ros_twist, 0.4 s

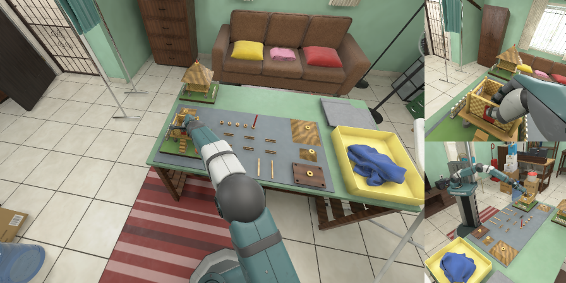R -6 810 152, -39 29 -87, 46 88 9, 1, tips 15 37 124, 21 54 125, 4 53 126. Base. Head 72 54. Camera -37 242 803, 18 55 -81, 95 -32 0

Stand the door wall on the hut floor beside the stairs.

twist: {linear: {x: -0.001, y: 0.001, z: -0.021}, angular: {x: 0.00, y: 0.00, z: 0.00}}
gripper: {position: 0.000}
thumb: {thumb_x: 0.000, thumb_y: 0.000, thumb_z: 0.000}
index: {index_x: 0.000, index_y: 0.000, index_z: 0.000}
middle: {middle_x: 0.000, middle_y: 0.000, middle_z: 0.000}
cmd_vel: {linear: {x: 0.000, y: 0.000}, angular: {z: 0.000}}
head: {pan: 0.00, tilt: 0.00}
